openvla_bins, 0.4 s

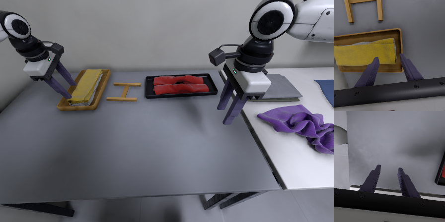R 184 8 433, 0 67 74, -4 -74 67, 50. L -412 -93 578, -1 51 86, 7 86 -51, 60. Base. Head 0 48. Camera 470, 0 -67 -74

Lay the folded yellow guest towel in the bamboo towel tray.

128 128 128 128 128 128 99 125 115 100 114 123 121 120 128 128 128 128 128
